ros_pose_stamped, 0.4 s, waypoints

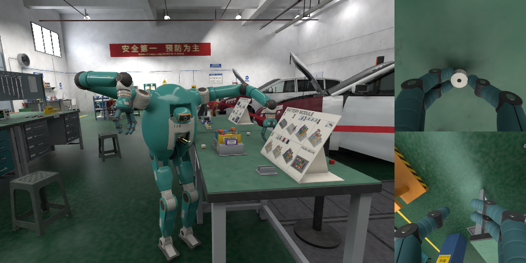R 395 -449 205, 28 -16 -95, -46 84 -28, 31, tips 0 -25 146, 12 24 147, -12 24 147. L 457 485 30, -1 -1 -100, 61 79 -1, 20, tips 0 19 145, 12 -18 147, -12 -18 146. Base. Camera 1357 -710 378, -81 55 -19, 56 82 -3
right_pose: {position: {x: 0.3952, y: -0.4488, z: 0.2053}, orientation: {x: -0.258, y: 0.952, z: -0.115, w: 0.117}}
right_gripper: {position: 0.0314}
right_thumb: {thumb_x: 0.0000, thumb_y: -0.0249, thumb_z: 0.1456}
right_index: {index_x: 0.0115, index_y: 0.0238, index_z: 0.1466}
right_middle: {middle_x: -0.0115, middle_y: 0.0235, middle_z: 0.1466}
left_pose: {position: {x: 0.4573, y: 0.4849, z: 0.0296}, orientation: {x: -0.323, y: -0.946, z: 0.006, w: 0.001}}
left_gripper: {position: 0.0204}
left_thumb: {thumb_x: 0.0000, thumb_y: 0.0194, thumb_z: 0.1451}
left_index: {index_x: 0.0115, index_y: -0.0179, index_z: 0.1468}
left_middle: {middle_x: -0.0115, middle_y: -0.0183, middle_z: 0.1463}
base: {forward: 0.0000, left: 0.0000, turn_left: 0.000}

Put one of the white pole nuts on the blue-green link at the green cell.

right_pose: {position: {x: 0.3953, y: -0.4487, z: 0.2052}, orientation: {x: -0.258, y: 0.952, z: -0.115, w: 0.117}}
right_gripper: {position: 0.0313}
right_thumb: {thumb_x: 0.0000, thumb_y: -0.0246, thumb_z: 0.1460}
right_index: {index_x: 0.0115, index_y: 0.0239, index_z: 0.1465}
right_middle: {middle_x: -0.0115, middle_y: 0.0244, middle_z: 0.1466}
left_pose: {position: {x: 0.4572, y: 0.4854, z: 0.0626}, orientation: {x: -0.323, y: -0.946, z: 0.006, w: 0.001}}
left_gripper: {position: 0.0024}
left_thumb: {thumb_x: 0.0000, thumb_y: 0.0042, thumb_z: 0.1391}
left_index: {index_x: 0.0115, index_y: -0.0057, index_z: 0.1423}
left_middle: {middle_x: -0.0115, middle_y: -0.0079, middle_z: 0.1429}
